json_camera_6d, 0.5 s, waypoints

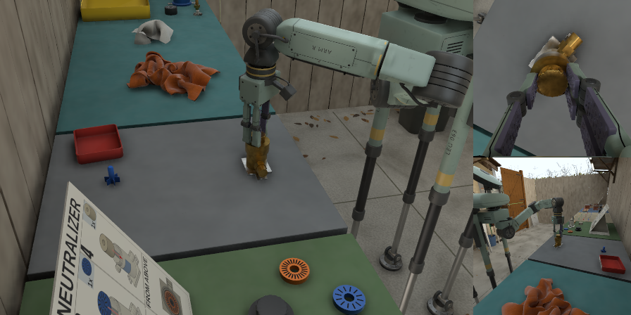R 49 -57 1068, -2 83 56, -60 44 -67, 34. Base. Camera 1484, 2 -83 -55
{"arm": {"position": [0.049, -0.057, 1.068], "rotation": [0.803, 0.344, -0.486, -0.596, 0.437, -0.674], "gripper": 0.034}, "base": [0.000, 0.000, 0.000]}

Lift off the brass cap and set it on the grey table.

{"arm": {"position": [0.050, -0.080, 1.050], "rotation": [0.731, 0.388, -0.562, -0.682, 0.390, -0.618], "gripper": 0.000}, "base": [0.000, 0.000, 0.000]}
